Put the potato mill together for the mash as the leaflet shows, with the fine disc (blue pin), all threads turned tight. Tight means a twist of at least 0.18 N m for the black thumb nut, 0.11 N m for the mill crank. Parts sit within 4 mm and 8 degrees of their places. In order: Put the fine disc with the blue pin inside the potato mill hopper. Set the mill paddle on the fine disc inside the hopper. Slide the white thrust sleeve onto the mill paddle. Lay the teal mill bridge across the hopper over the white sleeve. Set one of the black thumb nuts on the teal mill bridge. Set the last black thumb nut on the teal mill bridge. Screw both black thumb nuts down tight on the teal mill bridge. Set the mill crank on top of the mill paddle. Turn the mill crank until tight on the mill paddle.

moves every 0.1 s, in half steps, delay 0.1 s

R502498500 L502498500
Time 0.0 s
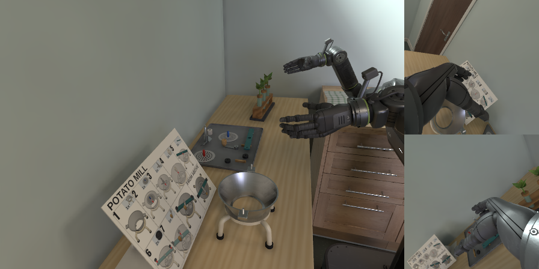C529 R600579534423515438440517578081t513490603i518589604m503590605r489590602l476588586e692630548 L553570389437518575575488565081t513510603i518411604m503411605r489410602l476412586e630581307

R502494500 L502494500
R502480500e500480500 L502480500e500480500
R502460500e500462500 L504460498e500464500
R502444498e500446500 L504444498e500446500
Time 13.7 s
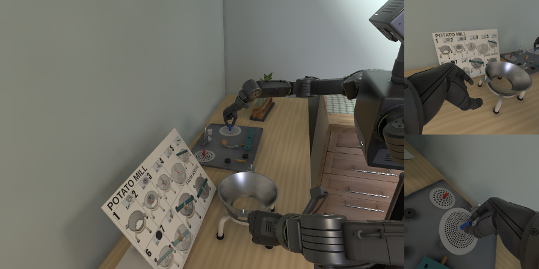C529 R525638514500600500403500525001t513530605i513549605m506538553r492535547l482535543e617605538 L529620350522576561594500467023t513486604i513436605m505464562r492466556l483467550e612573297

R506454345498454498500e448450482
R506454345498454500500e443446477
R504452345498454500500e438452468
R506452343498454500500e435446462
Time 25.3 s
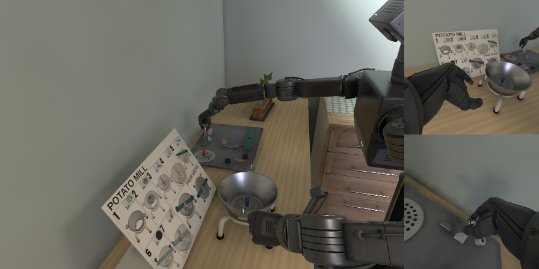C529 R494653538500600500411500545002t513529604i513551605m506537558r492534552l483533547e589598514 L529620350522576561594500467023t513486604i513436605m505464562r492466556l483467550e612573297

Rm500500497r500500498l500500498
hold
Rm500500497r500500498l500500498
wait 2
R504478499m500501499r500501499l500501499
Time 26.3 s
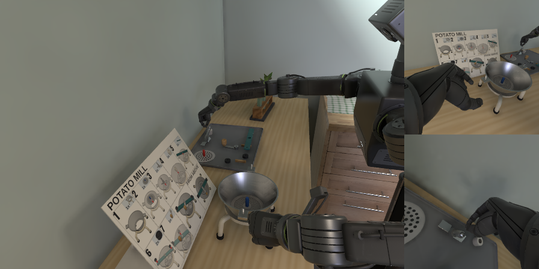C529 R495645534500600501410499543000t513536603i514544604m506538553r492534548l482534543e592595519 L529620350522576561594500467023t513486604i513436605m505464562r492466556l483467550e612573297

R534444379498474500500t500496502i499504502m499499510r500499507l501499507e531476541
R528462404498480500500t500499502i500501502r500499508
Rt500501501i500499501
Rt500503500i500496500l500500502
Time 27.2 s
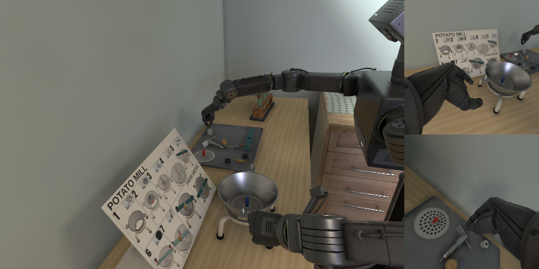C529 R499638518500600500405500532000t512536604i514544605m505537561r492534554l482533549e596592525 L529620350522576561594500467023t513486604i513436605m505464562r492466556l483467550e612573297

R509510505506476499500t500494500i499505500m500500501r500500501l500500501
R515520506510456496500t500488500i499510500m500500502r500500502
R519528507513440496500t500487500i499511500
R522532508515428495500l500500501
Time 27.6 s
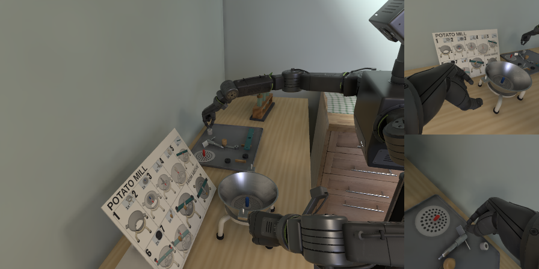C529 R500640518501600503402500519003t512528605i513551605m505537562r492534555l482533549e598593526 L529620350522576561594500467023t513486604i513436605m505464562r492466556l483467550e612573297

R524534508515422495500
R524534510515420495500
R524536508517420495500
R524536508517420495500
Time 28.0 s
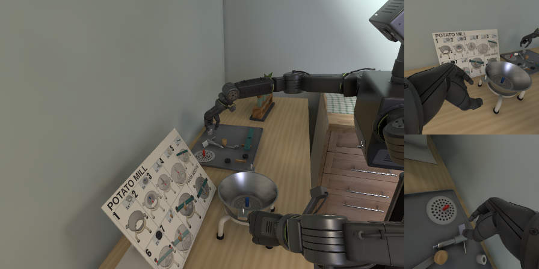C529 R503645519501599512402503479012t512522604i513556605m505537562r492534555l482533550e600597528 L529620350522576561594500467023t513486604i513436605m505464562r492466556l483467550e612573297

R526536508517420495500
R524540510517420495500
R524546512515422495500
R518548513513438496500
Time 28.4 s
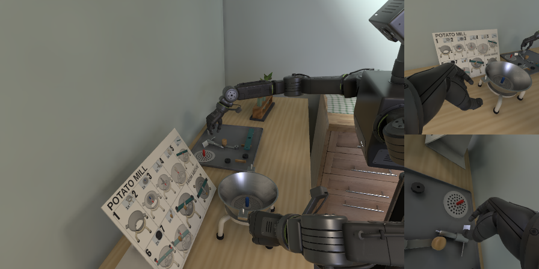C529 R507651521497598521419509442012t512522604i513556605m505537562r492534555l482533550e599600526 L529620350522576561594500467023t513486604i513436605m505464562r492466556l483467550e612573297

R512550512
R506538509
hold
R503510504
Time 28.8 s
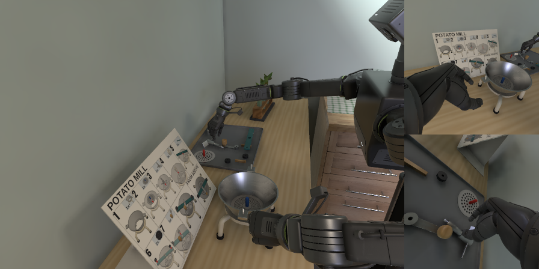C529 R508658523493597524434514426012t512522604i513556605m505537562r492534555l482533550e597603523 L529620350522576561594500467023t513486604i513436605m505464562r492466556l483467550e612573297

R502502502500498500500
hold
hold
hold
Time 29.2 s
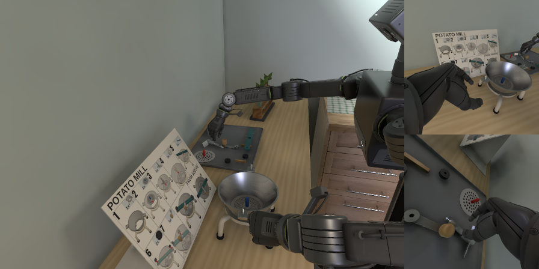C529 R508659523493597524435514426012t512522604i513556605m505537562r492534555l482533550e597604523 L529620350522576561594500467023t513486604i513436605m505464562r492466556l483467550e612573297

R503514506
R502532510
R500546512
R500552512
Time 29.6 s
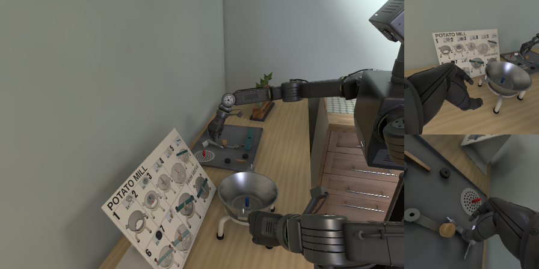C529 R508662524493597524435514426012t512522604i513556605m505537562r492534555l482533550e596605521 L529620350522576561594500467023t513486604i513436605m505464562r492466556l483467550e612573297

R500546510
R502534510
R501520506
hold
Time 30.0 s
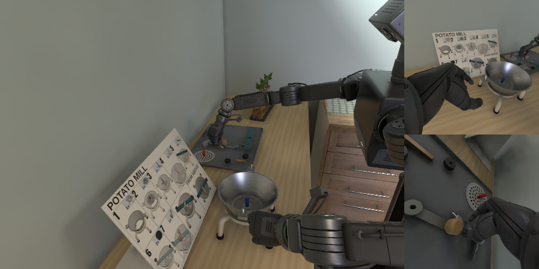C529 R507669525493597524435514426012t512522604i513556605m505537562r492534555l482533550e594608518 L529620350522576561594500467023t513486604i513436605m505464562r492466556l483467550e612573297

hold
Rt500503500i500497500
Rt500505500i500495500
Rt500505500i500495500
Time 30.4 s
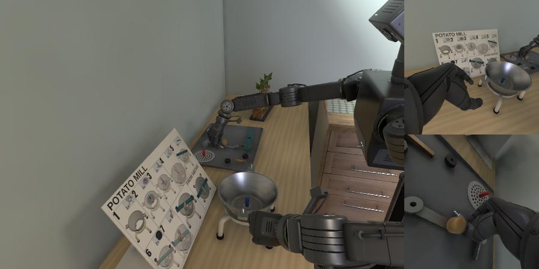C529 R507669525493597524435514426010t512523604i513555605m505537562r492534555l482533550e594608517 L529620350522576561594500467023t513486604i513436605m505464562r492466556l483467550e612573297

Rt500505500i500495500
Rt500504500i500495500
R504498501t500501500i500498500
Rt501505498i501495498m500500499r500500499l500500499
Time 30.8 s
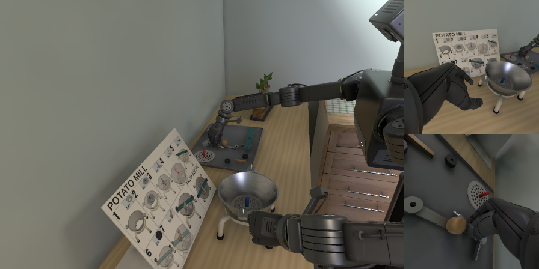C529 R507669525493597524435514426004t512527605i513551606m505537562r492534555l482533550e594608517 L529620350522576561594500467023t513486604i513436605m505464562r492466556l483467550e612573297

Rt501508497i501492497m500500497r500500497l500500498
Rl501500498
Rt501508498i502492498m500500497l501500498
Rm500500497r500500498l501500498
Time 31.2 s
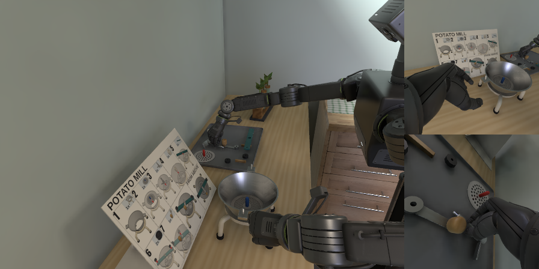C529 R507669526493597524435514426003t513528604i513550605m505537560r492534553l482533548e594608517 L529620350522576561594500467023t513486604i513436605m505464562r492466556l483467550e612573297

Rr500500498l500500498
Rm500500497r500500498l500500498
hold
Ri500492497m500500498r500501498l500501498
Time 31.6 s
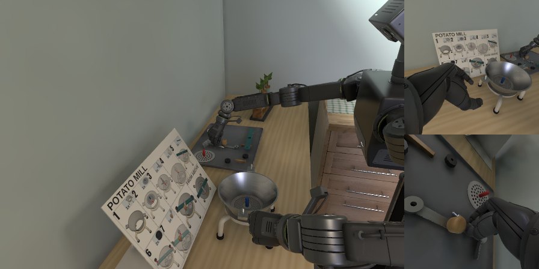C529 R507669526493597524435514426003t513528604i514550606m505537556r492534550l482533546e594608517 L529620350522576561594500467023t513486604i513436605m505464562r492466556l483467550e612573297

hold
hold
R502492502498502500500
R500486502494502499500m500501499r499501499
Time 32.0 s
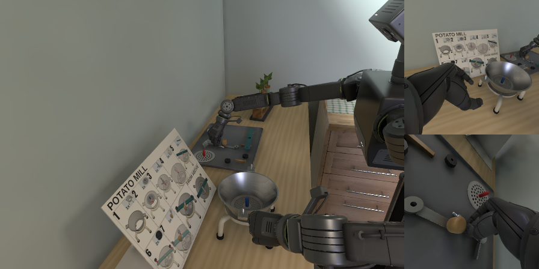C529 R507669526493597524435514426003t513528604i513550605m505537555r492535549l482534544e594608517 L529620350522576561594500467023t513486604i513436605m505464562r492466556l483467550e612573297

R499476504491502497500
R499468506488504498500
R497464509486508498500
R495462509484516501500
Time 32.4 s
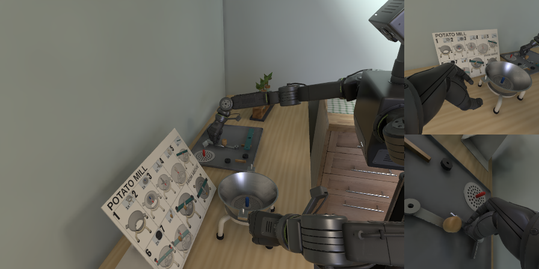C529 R507665526495598519433510426000t513533603i514544604m505538554r491535548l482534544e592606516 L529620350522576561594500467023t513486604i513436605m505464562r492466556l483467550e612573297

R495464509482524501500
R496466511482532501500t499497502i499504502m500499508r500498507l500499506
R497474509486526502500t499500502i499501502
Rt500501501i500499501
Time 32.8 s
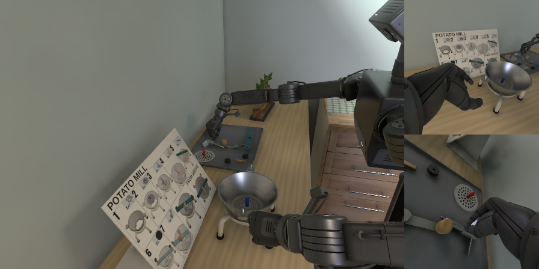C529 R505660527496599510424504435000t513532604i514546605m505537560r491533553l482533548e592604517 L529620350522576561594500467023t513486604i513436605m505464562r492466556l483467550e612573297

Rt500505500i501496500m500500502
Rt500504499i500496499
Rt500508497i501492497m500500498r500501498l501500498
Rt501509497i502491497m500500497r500500498
R504500501503498504500t501505498i501496498m500500498
